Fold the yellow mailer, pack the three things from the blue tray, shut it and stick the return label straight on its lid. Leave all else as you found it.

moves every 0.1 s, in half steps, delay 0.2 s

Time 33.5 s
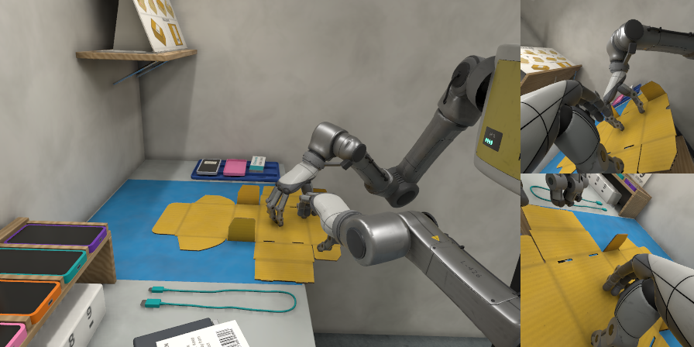C520 R526611474499600500411499454064t512511634i525590636m506591635r489593631e612606523 L537597431480579558525562425066t512491634i525408636m507408635r489407631e601580310

Rt500500501 L507530535
L503492533
L502474526
L502466517
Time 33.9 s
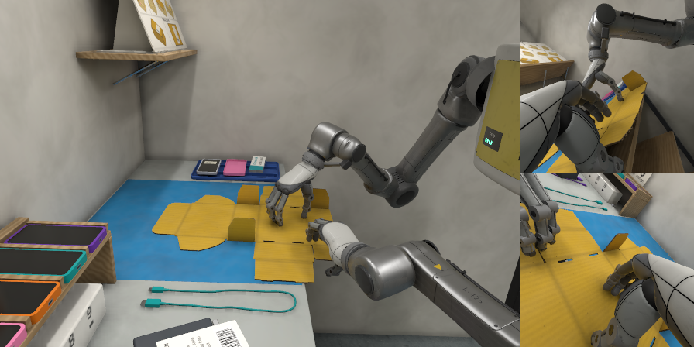C520 R526611474499600500411500455065t512510634i525591635m506591635r489593631e612606523 L542613436481579559525562425066t512491634i525408636m507408635r489407631e606587315

L502462510
L502460513e497510514
L502458519
L504462527t500498500
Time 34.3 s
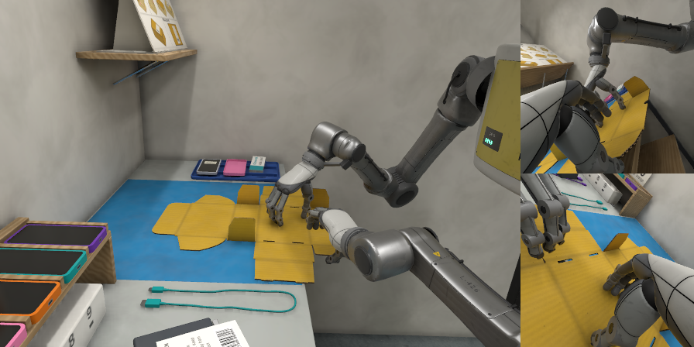C520 R526611474500600500411500455064t512510634i525591635m506591635r489593631e612606523 L542607439481579558525561425068t512492634i525408636m507408635r489407631e605590319

L502468535
L503474542t500497500
L504478545
L504488549
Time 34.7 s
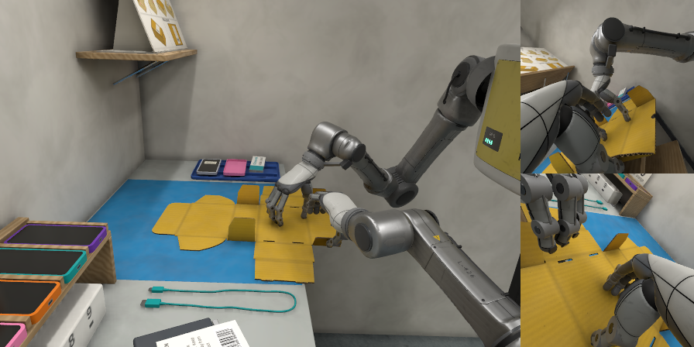C520 R526611474500600500411500455064t512510634i525591635m506591635r489593631e612606523 L542599445481579558525561425068t512492634i525408636m507408635r489407631e603593325

L504498554
L504508554t500497500
L504520549
L503530538
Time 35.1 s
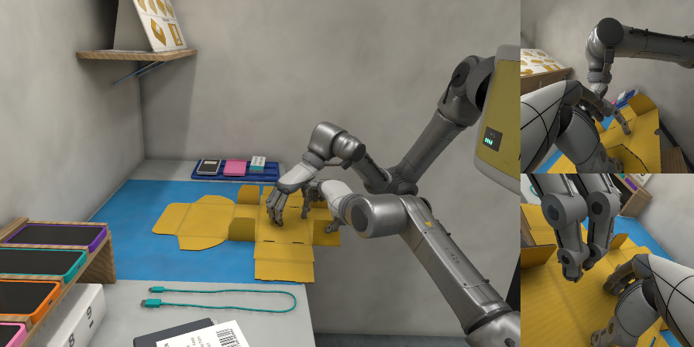C520 R526611474500600500411500455064t512510634i525591635m506591635r489593631e612606523 L543597455481579558525561425067t512491634i525408636m507408635r489407631e600598336

L503534524t500497501
L502524510
Lt500499500
Lt500501500
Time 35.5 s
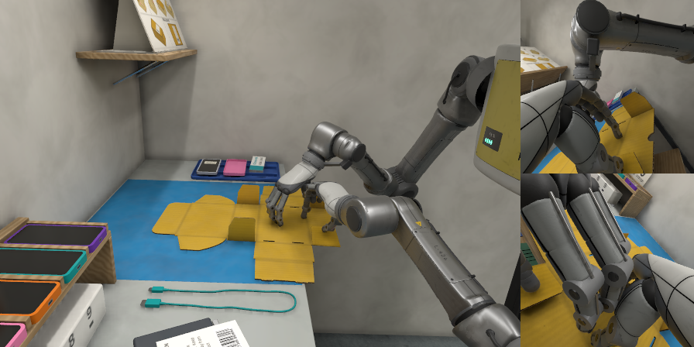C520 R526611474499600500411500455064t512511634i525591635m506592635r489593631e612606523 L543602463481579558525561425065t512489634i525408636m507408635r489407631e601602344

hold
Lt500502500
L502500501t500503500
R501506503500492500500 L509498500500494500500
R499496506500472500500 L528492494498478499500t500503499
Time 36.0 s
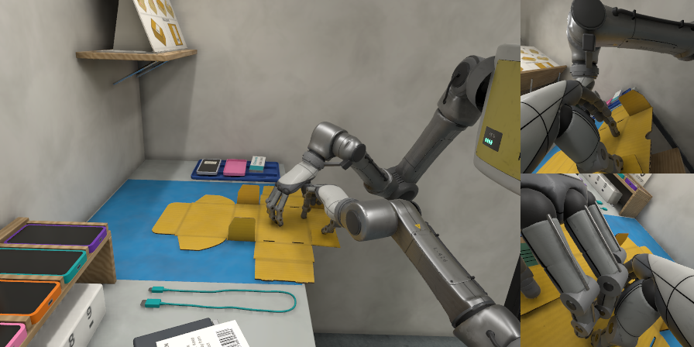C520 R526611474499600500411500455064t512511634i525591635m506592635r489593631e612606523 L543603464481579558525561425063t512488634i525408636m507408635r489407631e602602344

R498492512500454500500 L541490490496462500500t500503499
R493492521498444499500t500499499i500501500e472464558 L548498491492450498500t500503499e649556595
R491494527498438499500e468458558 L543514495491446495500e635536591
R488496528497436501500e462452555 L527534496492448494500e609518577
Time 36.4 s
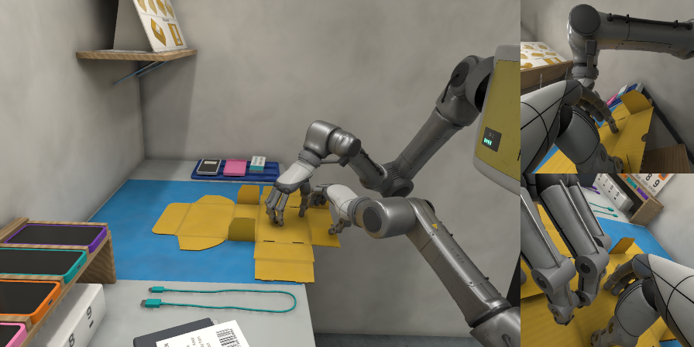C520 R525610475500600501421500439065t512510635i525591635m506592635r489593631e609602529 L548603462473580554536560429066t512490634i525408636m507408635r489407631e617610352

R488498523497440501500e463456546 L509546496494458495500t500499501e574508552
R491498513497452501500 L498544499496478498500e528502512
R495502504498468499500 L487534500499492502500e489500487
R500512500500486500500 L470518498t500499500
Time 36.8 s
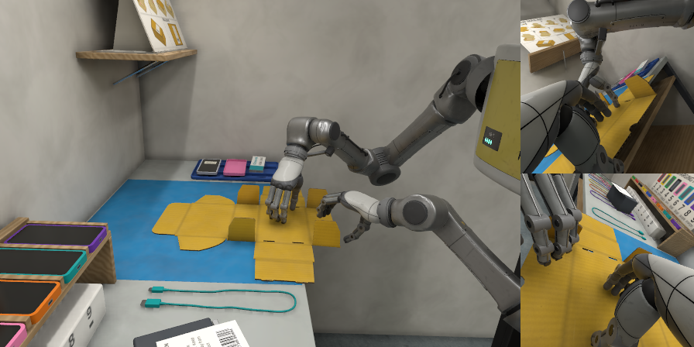C520 R523610481500600500456500410066t512510634i525592635m506592635r489593631e602593540 L553609461460584537562554444068t512492633i525408636m507408635r489407631e641615368

R501514498 L464498499
R503514499500500500500 L472476501e452496497
Rt500501501i501500501m501501501 L482462500e442494486
L485450499e430490479
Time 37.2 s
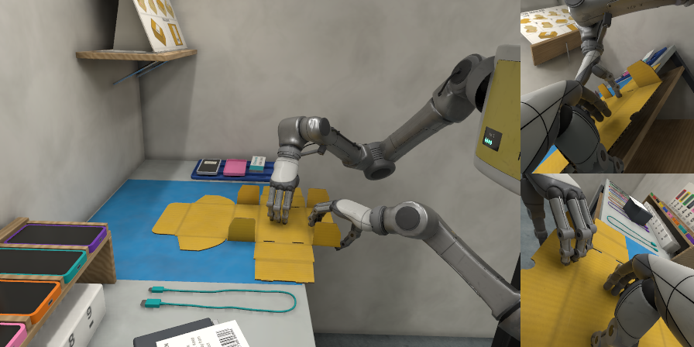C520 R522611482499600500469500405066t512509633i524592635m506591635r489593631e600591542 L547613461458584535564555446066t512490634i525408636m507408635r489407631e636615367

Ri501500501m501501501 L480446499e417484477
L470444500500502500500t501495500e399476473
L466448500t501494500e398470474
Rm500502501 L463458501t501493501e420474485
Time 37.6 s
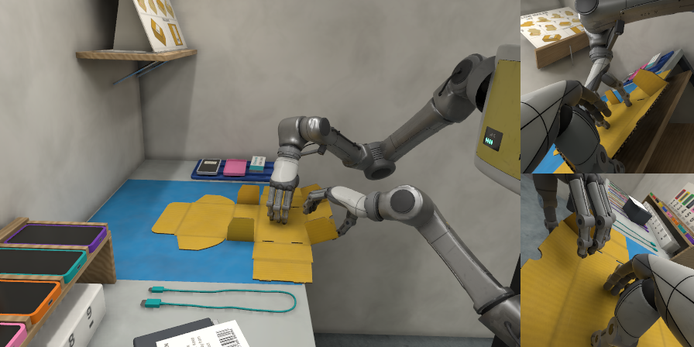C520 R522611482499600500469500405066t512510634i524592636m507592635r489593631e600591542 L544604461458584535564555446070t511495634i525408636m507408635r489407631e622613363

L463470501
Ri502501500 L466480500t501492501
L473486500t501491500
L485492499t502491500
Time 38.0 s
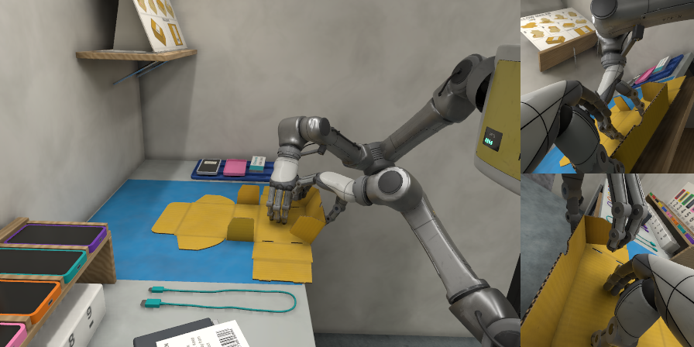C520 R522611482499600500469499405066t512510634i524592636m507592635r489593631e600591542 L536596462459584535564554446070t511494634i525408636m507408635r489407631e606608360

Lt502491500
Lt502491500
Lt502491499
Rm500503501 L498486499496508498500t500498500i500502500m500503500r500503500
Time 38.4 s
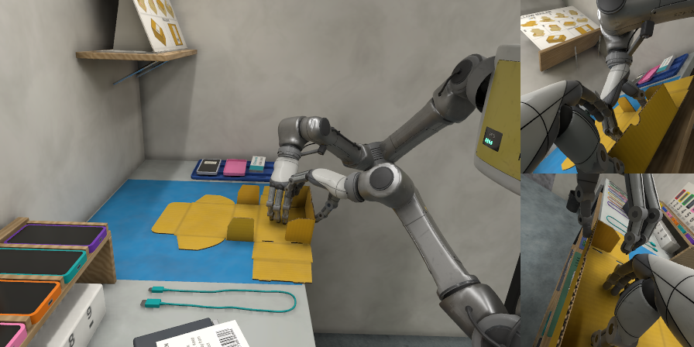C520 R522611482499600500469500405066t512510634i526592636m506592635r489593631e600591542 L532595462459584535564554446068t512492634i525408636m507408635r489407631e603607360

R504518500i500500499 L494458495488526489500t500501500i500506500m500506500r500506500
R503522499 L481446481481540484500t500502500i500509500m500509500r500509500
R503524499t500499500i499499500m501503501 L453464455479542484500i500510500m500510500r500510500
R503526499 L423486435480540487500i500511500m500511500r500511500
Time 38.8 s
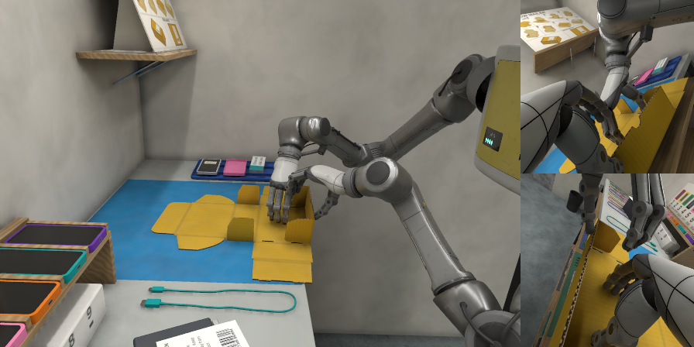C520 R522611482499600500469500405066t512510634i526593635m506592635r489593631e600591542 L532591462465587535561550439066t511493634i525411636m507411635r489410631e594602357

L404494432481538488500i500511500m500511500r500511500
R504528502 L395494446482542491500i500511500m500511500r500511500
Rt500501500 L393498476484550496500t501491500i500503499m500501499r500505500
Ri499501501m501505502 L399504499485556503500t500498500i500501500m500501500r500501500e416380531
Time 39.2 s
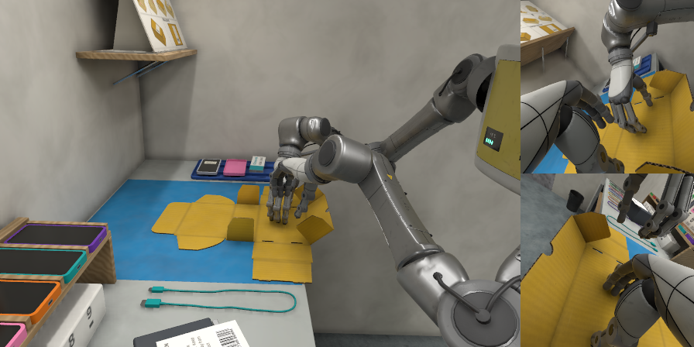C520 R522611482499600500469500405066t512509634i525591635m506591635r489593631e600591542 L519588450483594529543533416052t511493634i525425636m507424636r489424631e570577338

L414514509486560509500t501496500i500502500m500503500r500502500e435422565
Rm501506501 L438530511491552509500t501496500m500504500r500502500e456460572
Rt500501500i499501500 L469554507495528504500t501491500e484500548
Rt500501500 L493566501499508502500t502490500e503526524
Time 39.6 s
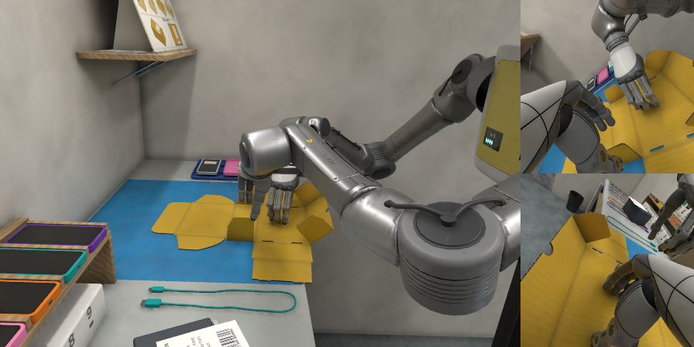C520 R522611482499600499469499405066t512509634i525592636m506591635r489593631e600591542 L498590448492597522505522403043t512489634i525429636m507429635r489429631e553552343

L501558498t502489500
L500538500t502489500
Ri498501500 L500518500t501492500
Rt500502501m501506501 Lt501489498i499506498m500504499
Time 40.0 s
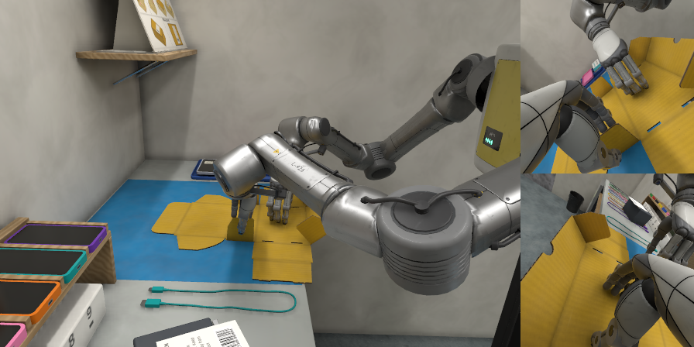C520 R522611482499600499469499405067t512509633i525592635m506592635r489593631e600591542 L494602448493597522492521403030t514478634i525432635m507431635r489431631e552555349

Lt500500501i501500500m500501500
Lt500499501i500498501
Rm501505502 Lt500497499i500500501m499500500
Lt500498500i500499500m500499500
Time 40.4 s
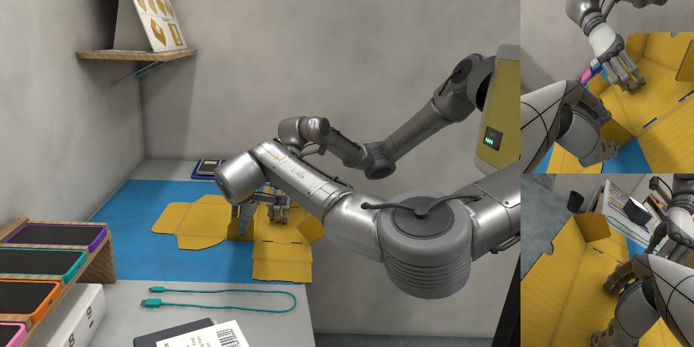C520 R522611482499600500469499405067t512509634i525592635m507592635r489593631e600591542 L494604448492597522493521403016t516467633i524435634m507434635r489431631e553556350

L497500501
hold
L498500499
Rt500502501
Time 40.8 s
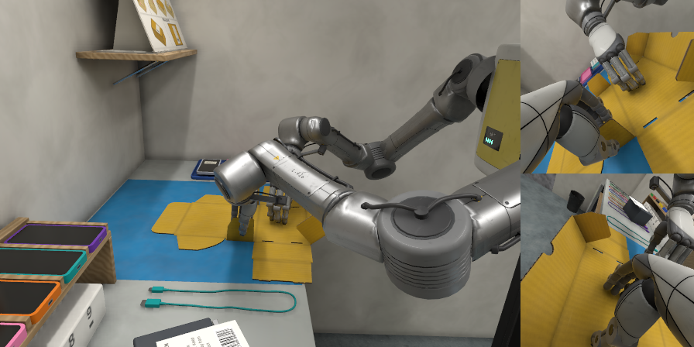C520 R522611482499600500469499405067t512509634i524592635m507592635r489593631e600591542 L494604448492597522493521403018t516467634i525432635m506432635r489431631e553556350

Ri500500501
Lt500499500i500501500r500501500
Lt501495500i500504500m500504500r500505500
L499502502t501495500i500505500r500505500
Lt501495500i500505500m500504500r500505500
Lt501495500i500505500m500504500r500505500
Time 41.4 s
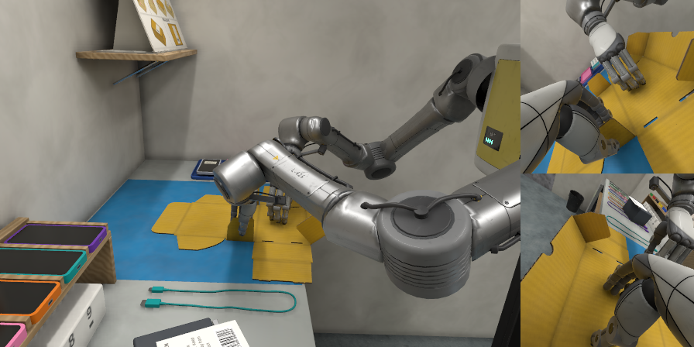C520 R522611482499600500469499405066t512510634i524592636m507592636r489593631e600591542 L494604448492597522493521403014t516464634i525434635m507434635r489434631e553556350

Lt501496500i500505500m500504500r500505500
Rt500501500i501500500 Lt501496500i500505500m500504500r500505500
Rm500506501 Lt501496500i500505500m500505500r500505500
Ri501500499 Lt500501500i500504500m500505500r500501500
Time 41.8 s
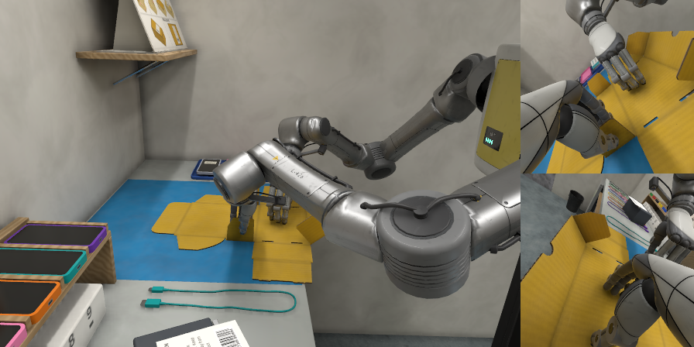C520 R522611482499600500469499405066t512510634i524592636m507592636r489593631e600591542 L494604448492597522493521403003t517459634i525440636m507439635r489440632e553556350

Lt500497499i500502499m499500500r500502499
Lt501490497i499504498m500500499r500502499
Lt502483494i498506497m500501498r500502499
Rt500502500m499506502 Lt502482493i498508496m500503498r500503499
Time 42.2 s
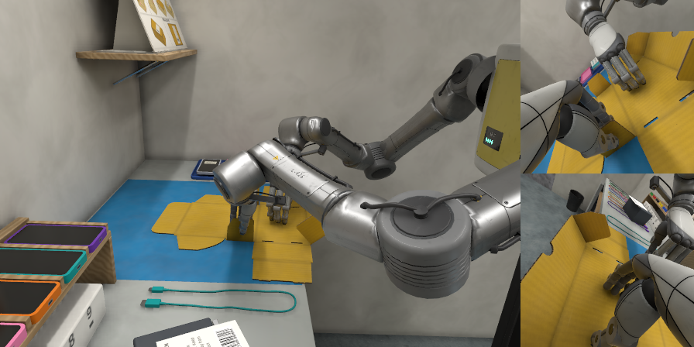C520 R522611482499600500469500405067t512509634i525592635m507592635r489593631e600591542 L494604448492597522493521403001t517460635i525443636m506442635r489442632e553556350

Lt502483494i498509497
Lt501484495
Ri500500501 Lt501484495
Lt501484494
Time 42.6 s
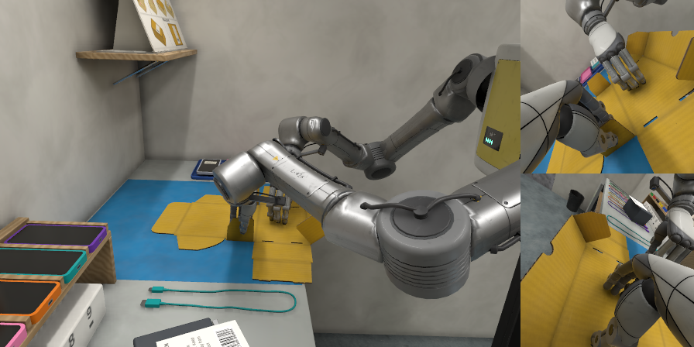C520 R522611482499600500469500405067t512509634i525592635m507592635r489593631e600591542 L494604448492597521493521402000t517457634i525443636m506442634r489442632e553556350

L499500502t501484494r500504498
Lt501484494
Lt501484494
Lt501484494
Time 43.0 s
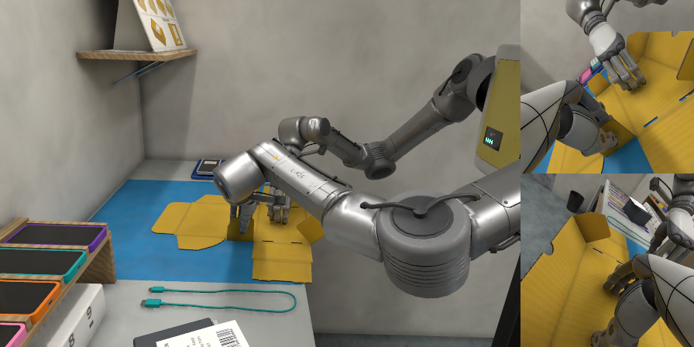C520 R522611482499600500469499405067t512509634i525592636m507592635r489593631e600591542 L494604449492597521493521402000t517457635i525443636m506442634r489442632e552556350

L504498502t501484494
Ri501499500 L508494502501500503500t501484494
L514492498501500507500t501484494
L521492499500500509500t501483494r500503499
L530492500500500509500t501483493
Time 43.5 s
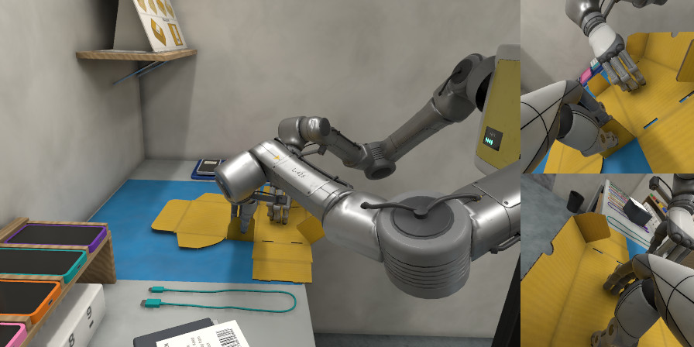C520 R522611482499600500469499405067t512509634i525592636m507592635r489593631e600591542 L495604449491597521492521403000t517458635i525444636m506442634r489442631e553556350

L534492500502500510500t501483493m500502499r500502499
Rt500503500 L536494501502500510500t501483493
Ri498500500m498506502 L536498501502500510500t501483494
L536504501502500510500t501483494
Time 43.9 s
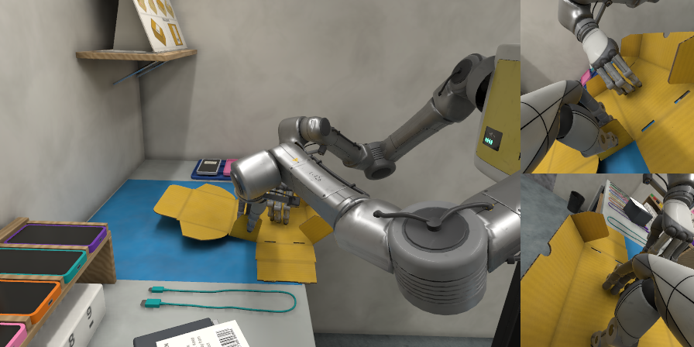C520 R522611482499600500470499405067t512509634i527592635m507593635r489593631e600591542 L499602448484596521491520402000t517458634i525443636m506443634r489443631e555557344

Rt501504500 L535508502502502510500t501483494m500501500r500501500
Rt501504501i498500500m498504502 L533516501500502509500t501483494
L533520501501500507500t501483494
Rt501505501 L529524501501500507500t501484494i498509496m500502499
